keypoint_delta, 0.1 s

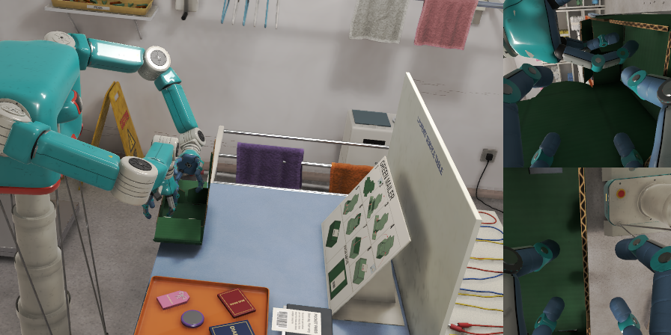R -183 1040 1543, -4 100 -1, -68 -2 73, 66, tips 0 -39 123, 40 0 123, 0 40 123, -40 0 123. L -114 983 1635, 1 15 -99, -67 73 11, 78, tips 0 46 123, 46 0 123, 0 -46 124, -46 0 123. Base. Camera 1087, 4 49 87, 100 -9 0

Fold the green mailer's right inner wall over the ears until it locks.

R500494500502501496496500503t500500500i499500500m500500499r500500500 L497514503493504500507493499t500508499i500500500m500500500r487500498 B500500500
